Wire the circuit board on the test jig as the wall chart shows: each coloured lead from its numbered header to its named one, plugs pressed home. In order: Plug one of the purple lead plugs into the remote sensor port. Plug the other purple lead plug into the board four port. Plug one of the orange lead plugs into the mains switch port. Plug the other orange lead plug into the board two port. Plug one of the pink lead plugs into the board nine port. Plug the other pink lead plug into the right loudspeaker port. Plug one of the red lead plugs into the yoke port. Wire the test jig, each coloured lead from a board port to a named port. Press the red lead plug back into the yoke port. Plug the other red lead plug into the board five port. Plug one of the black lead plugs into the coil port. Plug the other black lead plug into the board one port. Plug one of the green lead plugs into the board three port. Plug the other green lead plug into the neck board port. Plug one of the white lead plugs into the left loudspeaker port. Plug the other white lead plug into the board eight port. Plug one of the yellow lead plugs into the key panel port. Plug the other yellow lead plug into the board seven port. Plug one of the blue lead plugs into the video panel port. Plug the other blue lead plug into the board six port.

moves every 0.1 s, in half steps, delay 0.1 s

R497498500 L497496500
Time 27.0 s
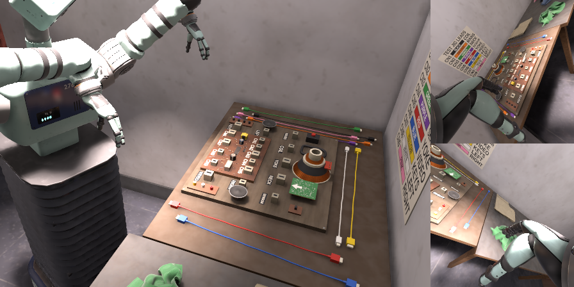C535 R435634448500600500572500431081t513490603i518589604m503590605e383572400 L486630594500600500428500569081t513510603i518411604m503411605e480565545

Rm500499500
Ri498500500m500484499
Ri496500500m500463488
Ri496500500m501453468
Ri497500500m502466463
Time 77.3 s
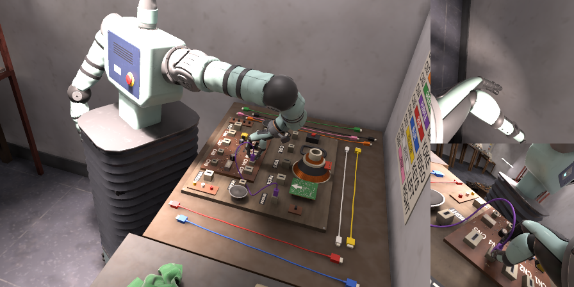C535 R541690505488599487406493534002t514529604i514550605m506538553e546603455 L405743611573465559517426435081t513510603i518411604m503410605e369671580

R499498501t500499500i499500500
R499494499t499499500i497501500
R503482503t499498500i499501500
R511464506t500498500i499501500
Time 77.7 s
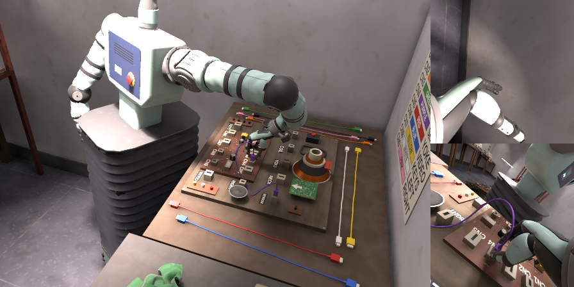C535 R542689505488598487406493534006t514527604i514553606m506538553e545602455 L405743611573465559517426435081t513510603i518411604m503410605e369671580

R531438506t500494500i499505499m500500501
R548416506t499494500i499505499m500499505
R554402501m500500505
R550396494m500500505
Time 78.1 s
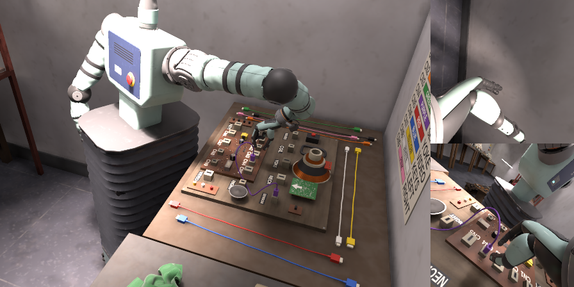C535 R550674506489599487406493534013t514522604i513557605m506537556e543594455 L405743611573465559517426435081t513510603i518411604m503410605e369671580

R537390492m500500505
R523392495m500499503
R510420499m500499503
R503454500
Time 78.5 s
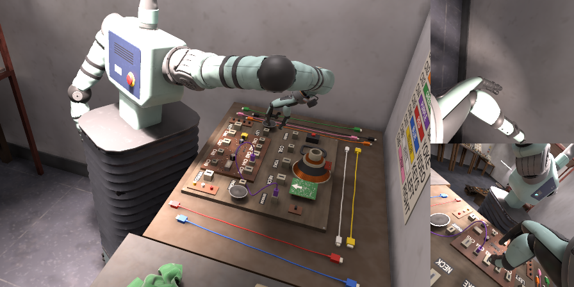C535 R557651504489599488406494534015t513520604i513559605m506537561e539587454 L405743611573465559517426435081t513510603i518411604m503410605e369671580

R500478500t499500500
hold
hold
hold
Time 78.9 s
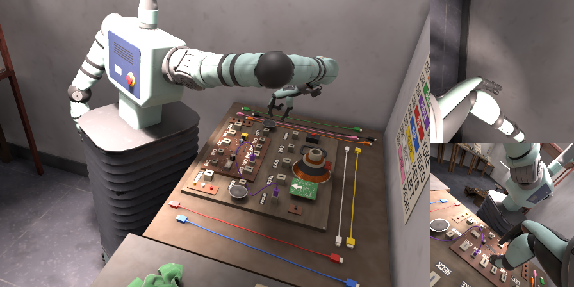C535 R557648504488598487406493534014t513520604i513559605m506536562e539586454 L405743611573465559517426435081t513510603i518411604m503410605e369671580

hold
hold
hold
R499498504
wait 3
R499494501 L499502501
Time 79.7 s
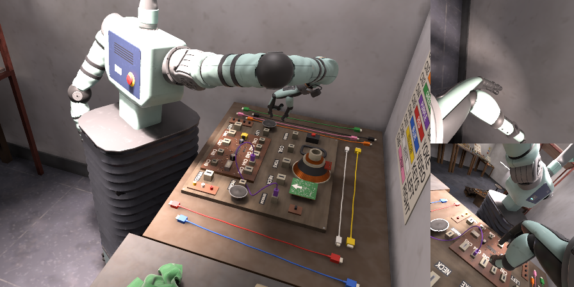C535 R557648504488598487406493534014t513520604i513559605m506536562e539586454 L405743611573465559517426435081t513510603i518411604m503410605e369671580

Re496502499 L497508500e501508499
Re493508501 L499516499e499516499
R499496501e490512501 L500524500e500524500
Re490512501 L499528501e503528503
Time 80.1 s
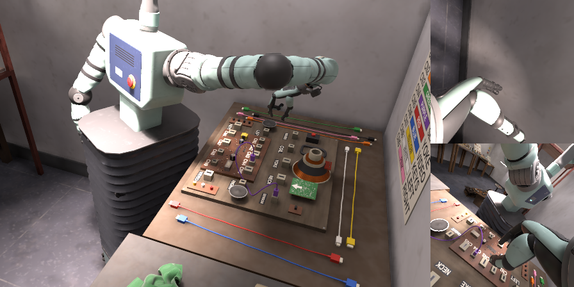C535 R557648504488598487406493534015t513520604i513559605m506536562e538588454 L405747611573466559517426435081t513510603i518411604m503410605e369675580

Re490514501 L499532501e506532503
Re490516504 L499532501e506534503
Re490516504 L499530501e504532504
R497498500e491514503 L500526500e506528503
